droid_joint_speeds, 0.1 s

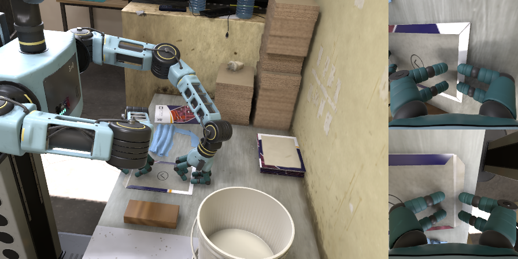R joints 84 -2 -111 101 -96 70 104, 269 80 762, -9 0 -100, -100 0 9, 20, tips 19 -20 113, 19 16 109, -19 16 109, -19 -20 113. L joints 85 13 -114 64 -67 79 45, 456 79 759, -37 1 -93, 93 0 -37, 13, tips 19 14 107, 19 -16 109, -19 -16 109, -19 14 107. Torso joints 639. Base. Camera 517 -799 1528, -5 84 -54, 99 10 6

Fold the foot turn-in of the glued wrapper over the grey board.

[0.15, -0.29, -0.21, 0.31, -0.65, 0.14, 0.81, 0.82, 0.001, 0.028, -0.020, 0.000, 0.000, 0.000, 0.000, 0.000, 0.000, 0.000, 0.035, -0.028, -0.01, -0.01, 0.00, -0.01, 0.00, 0.00, -0.01, 0.83, 0.000, 0.000, 0.000, 0.000, 0.000, 0.000, 0.000, 0.000, 0.000, 0.000, 0.000, 0.000, 0.001, 0.000, 0.000, 0.00]
